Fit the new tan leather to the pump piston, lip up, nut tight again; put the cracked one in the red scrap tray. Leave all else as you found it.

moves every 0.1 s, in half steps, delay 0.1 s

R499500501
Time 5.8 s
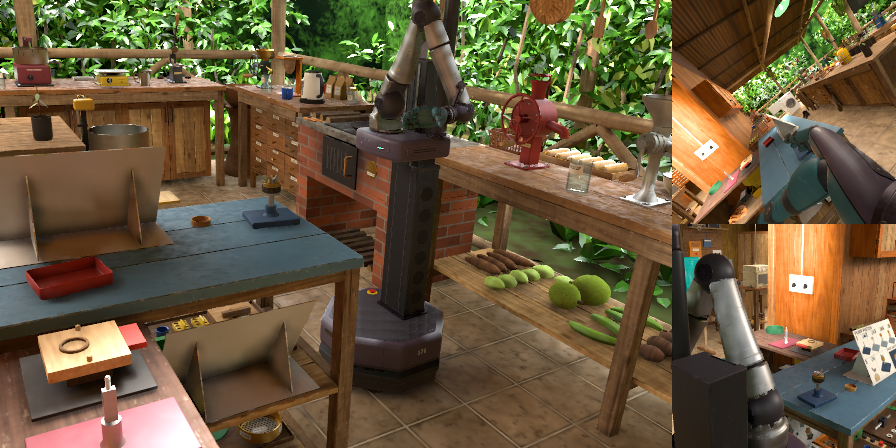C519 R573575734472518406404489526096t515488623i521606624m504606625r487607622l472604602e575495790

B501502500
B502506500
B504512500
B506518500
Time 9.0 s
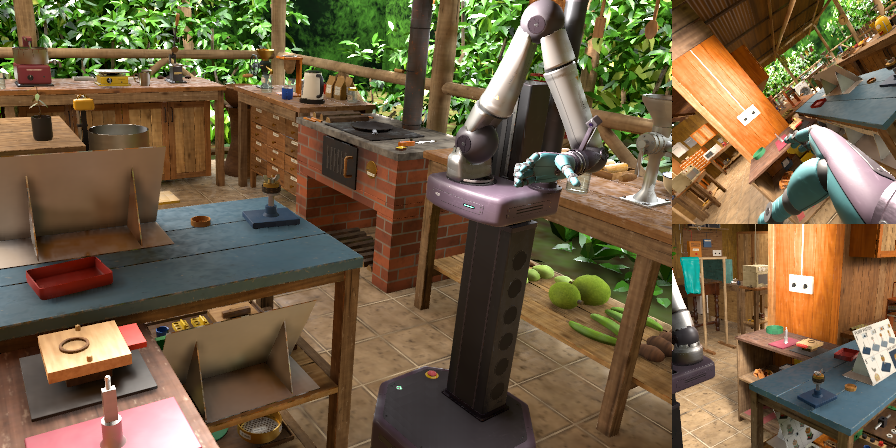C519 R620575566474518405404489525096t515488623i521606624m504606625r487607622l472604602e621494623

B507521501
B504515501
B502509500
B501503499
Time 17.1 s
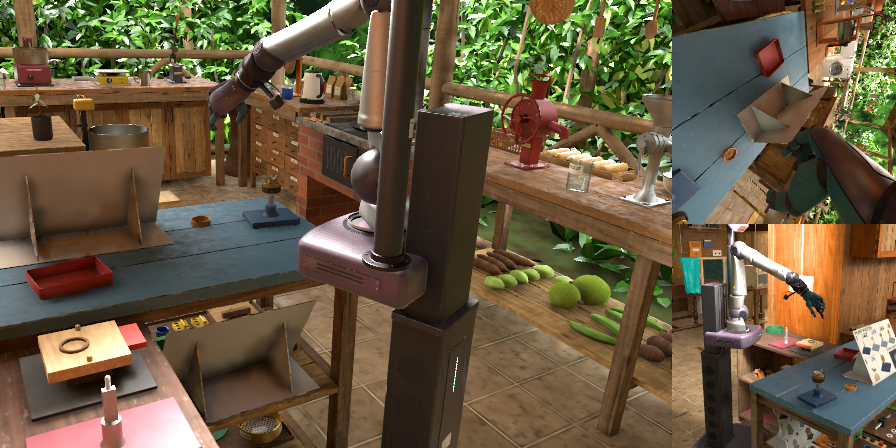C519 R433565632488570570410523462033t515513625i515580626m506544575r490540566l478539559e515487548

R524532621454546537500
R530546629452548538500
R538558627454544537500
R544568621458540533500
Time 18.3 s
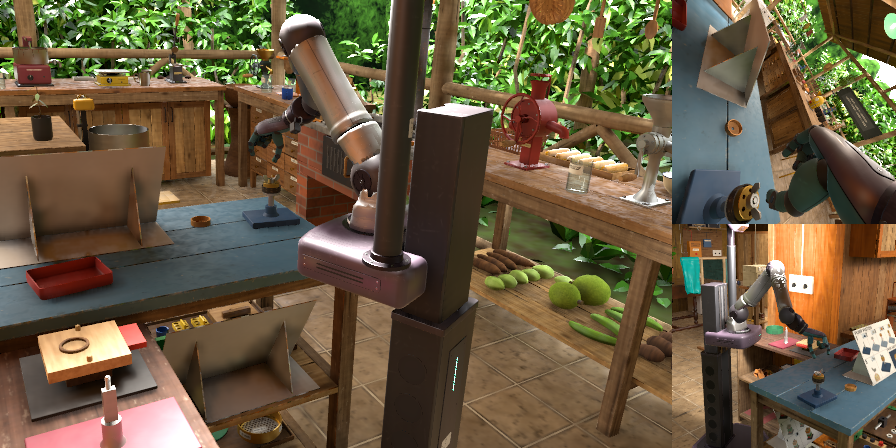C519 R452600684483593533403479510033t515513625i515580626m506544575r490540566l478539559e480512593

R522534525
R512518514
hold
R502500499
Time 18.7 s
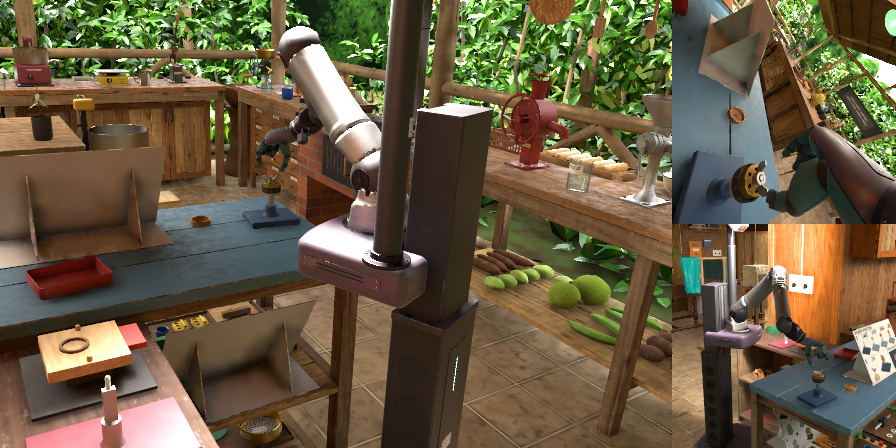C519 R456606688483593533403479510033t515513625i515580626m506544575r490540566l478539559e480516598

hold
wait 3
R504496498
hold
hold
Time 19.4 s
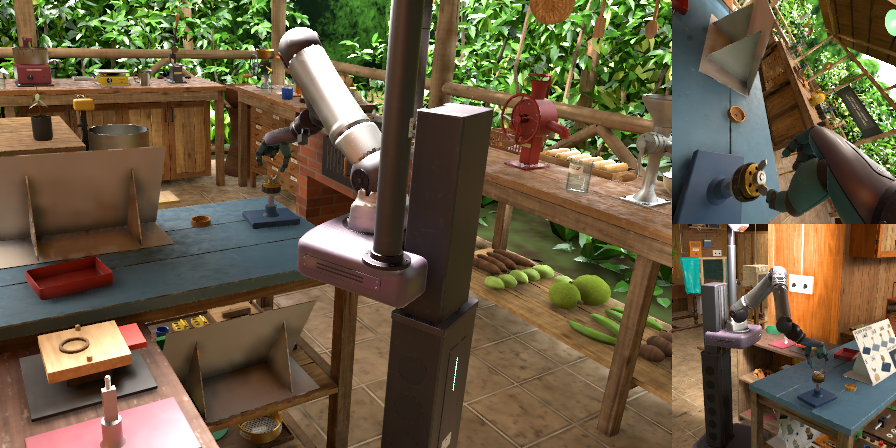C519 R456605688483593534403479510033t515513625i515580626m506544575r490540566l478539559e480516598

hold
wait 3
R516498492488504495500
R533500485477508489500
R552500478466514486500
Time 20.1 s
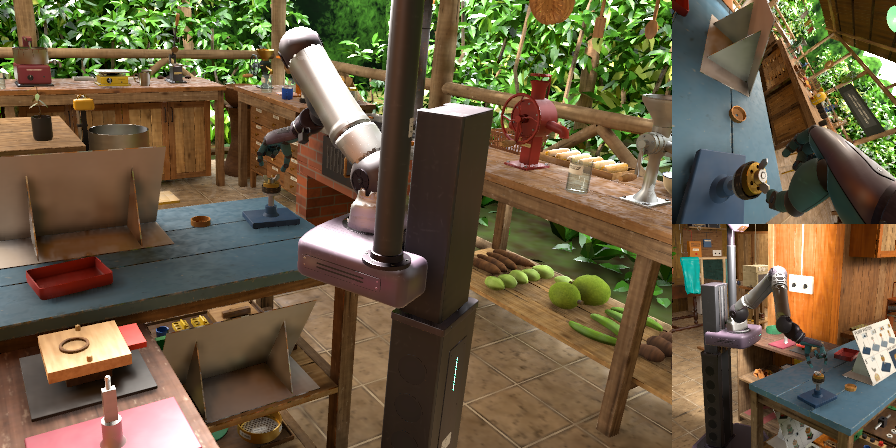C519 R458605687486595529402482513033t515513625i515580626m506544575r490540566l478539559e480516598

R560504476458516483500
R552516483458516483500
R537532488460514484500
R520542494474510489500
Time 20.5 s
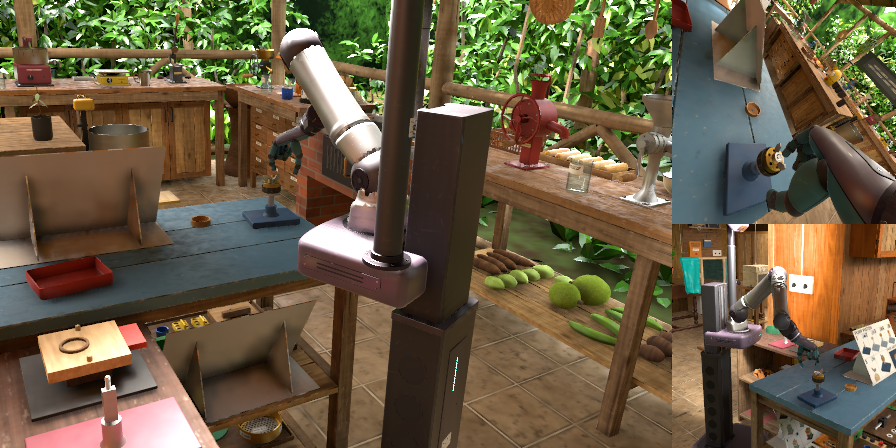C519 R467608683498600506403496525033t515513625i515580626m506544575r490540566l478539559e480518600

R508540498e488532520
R507526510
R507512519
R507502528
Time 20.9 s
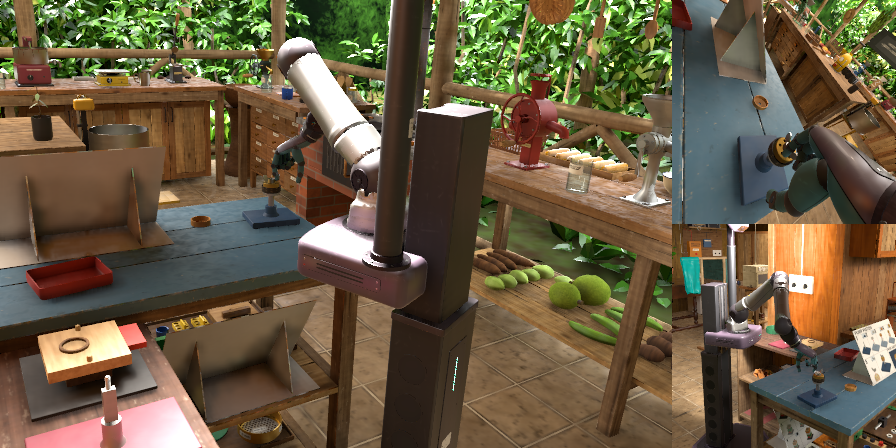C519 R469614685501600500404501527033t515513625i515580626m506544575r490540566l478539559e479523604

R499500530
R489500531
R479500533
R462498526i499502500
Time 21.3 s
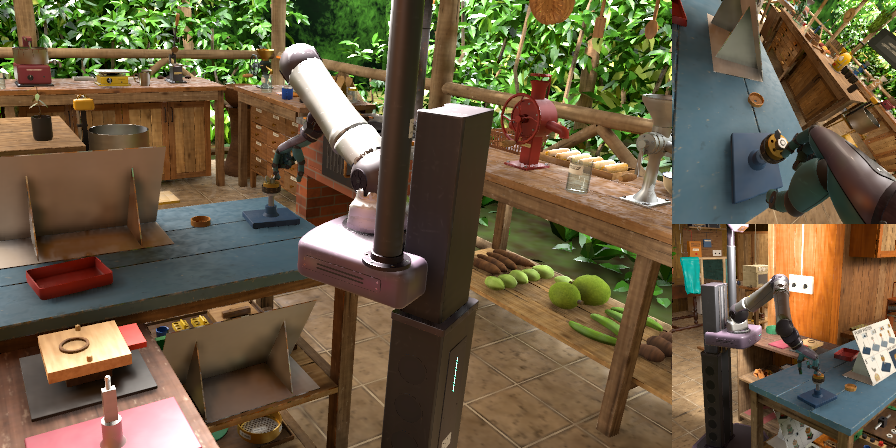C519 R467614690500600500404500527032t515513625i516578626m506544575r490540566l478539559e480526607

R449500515
R446500487i498504500e473502482
R453500461i499505500e472486467
R479498441e479472459
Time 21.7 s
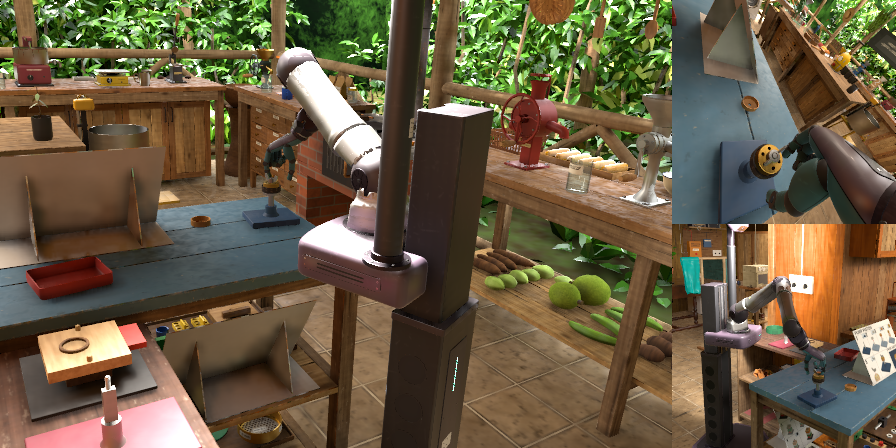C519 R459614690500600500404500527033t515513625i514580626m506544575r490540566l478539559e476527606

R506496436e491466460
R535496450e503470476
R555498472e515480494
R560498503i502497500e520498517
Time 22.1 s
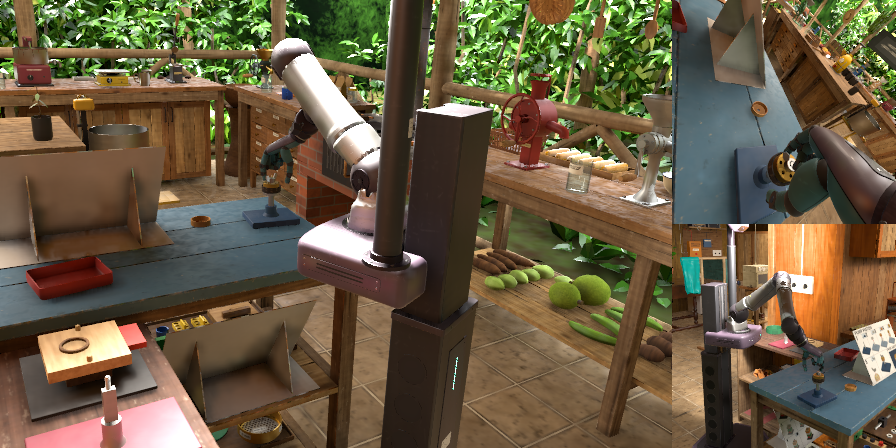C519 R463614681500600500404500527036t515513625i514586625m506544575r490540566l478539559e476521600

R554498531i502495500e522516534
R531498552i501493499e516530541
R507498562i499494499e510538542
R475498553i499495499
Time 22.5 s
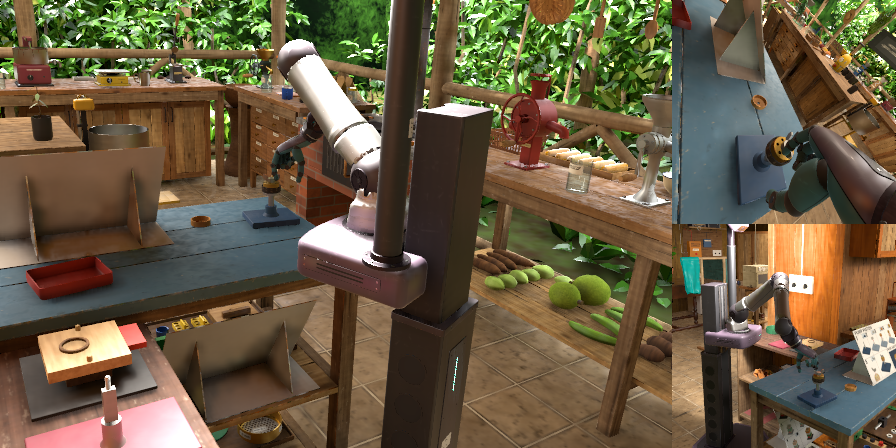C519 R469613688500600500404500527033t515513625i517579625m506544575r490540566l478539559e479525606

R453498535i498499500
R445500503i498502500
R448500477i498505501
R463500472i499506501
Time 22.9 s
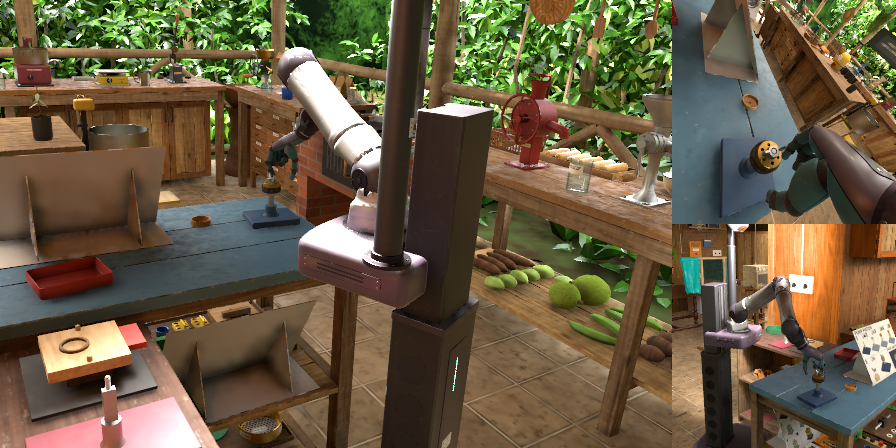C519 R461613691500600500404500527031t515514625i515576625m506544575r490540566l478539559e477527607

hold
R494498492i500504500
hold
Ri501502500
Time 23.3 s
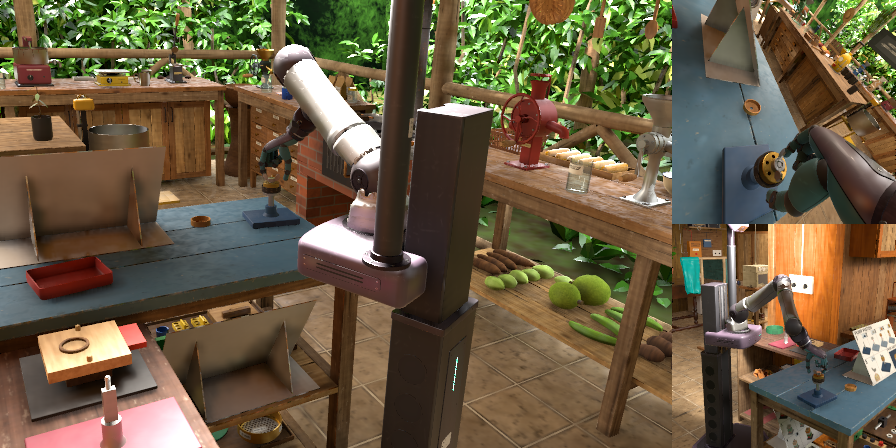C519 R459613689500600500404500527034t515514625i514582625m506544575r490540566l478539559e476526605

hold
hold
Ri501499500
hold
Ri501498500
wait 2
R502498474i501498501
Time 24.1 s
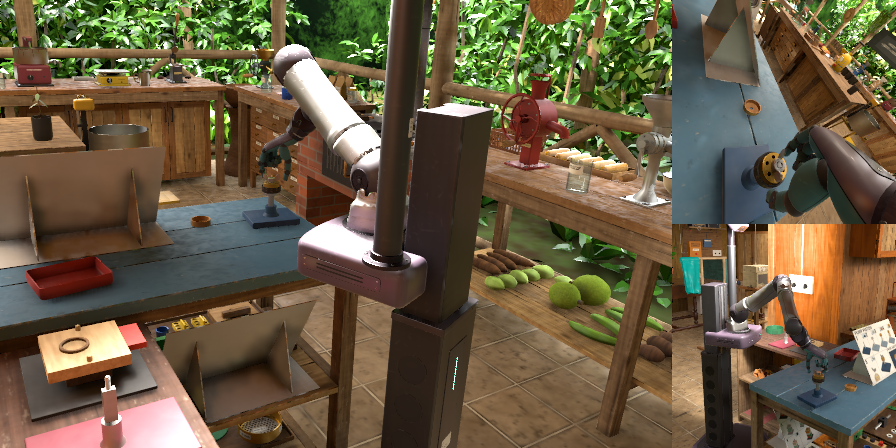C519 R458613689500600500404500527034t515513625i515582625m506544575r490540566l478539559e476526605

R506498454e490478471
R525498447i502497500e496472471
R545498461e508478485
R560498490i501496500e518492509
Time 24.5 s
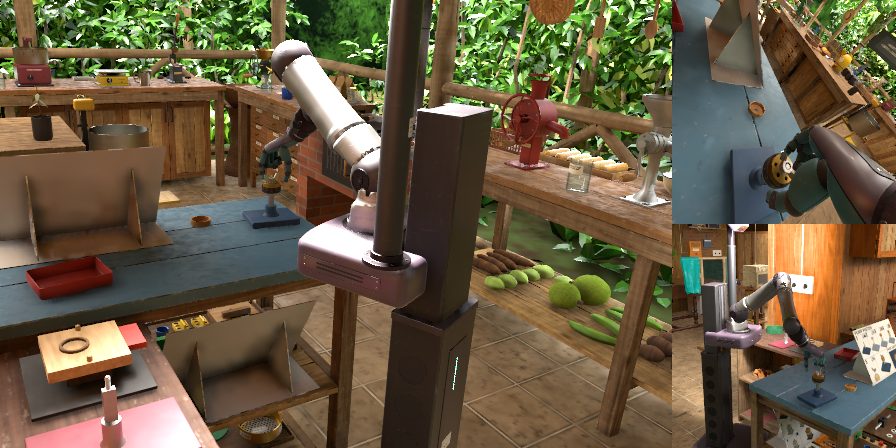C519 R461613682500600500404500527035t515513625i515582626m506544575r490540566l478539559e476522600

R559498519i500495500e523508527
R539498545e519526542
R515500560i500493499e514538545
R482498557i499495499e502538535
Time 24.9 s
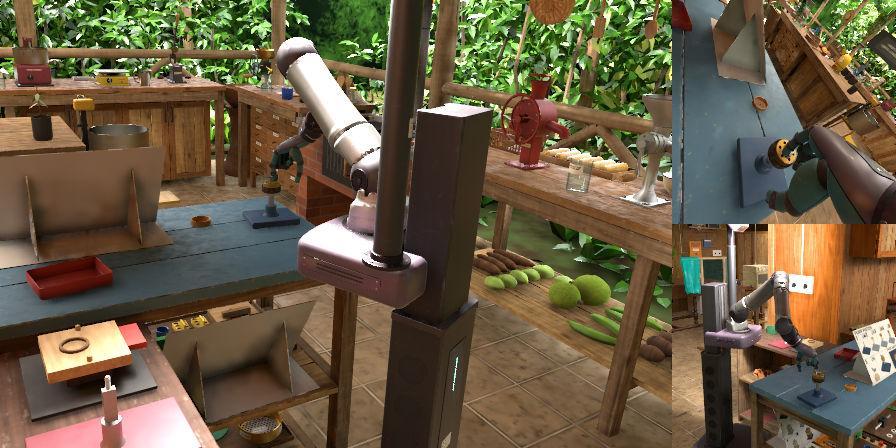C519 R469613685500600500404500527033t515513625i517579626m506544575r490540566l478539559e479524605

R456498541e492532520
R443500511i498502500e481514498
R441502481i498505501e475498477
R457500452i498507501e476478463
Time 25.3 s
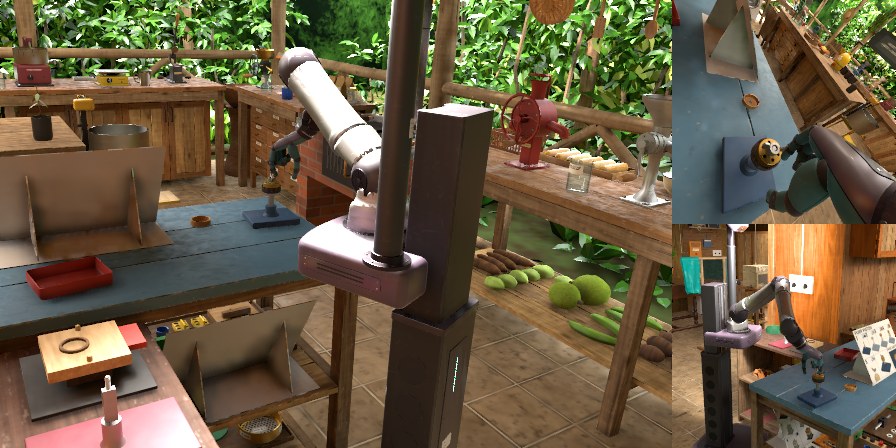C519 R462613692500600500404500527030t515514625i515573625m506544575r490540566l478539559e477527607

R483498437i499507501e483468457
R519498441i500506500e496466466
R545498457e509472482
R559498488i502499500e519490506
